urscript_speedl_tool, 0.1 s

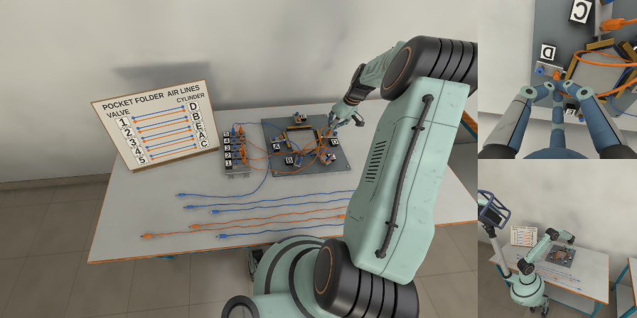R 425 644 543, -1 100 0, -98 -1 20, 0, tips 0 -6 148, 4 4 148, -9 7 148. Base. Head -5 60. Camera 1551, 0 87 50, 100 0 0

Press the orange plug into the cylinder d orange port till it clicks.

speedl(in_tool([-0.002, -0.013, 0.031, 0.00, 0.00, 0.00]), a=5)
rq_move(186)
set_thumb([0.000, 0.000, 0.000])
set_index([0.000, 0.000, 0.000])
set_middle([0.000, 0.000, 0.000])
set_base([0.000, 0.000, 0.00])
set_head([0.00, 0.00])
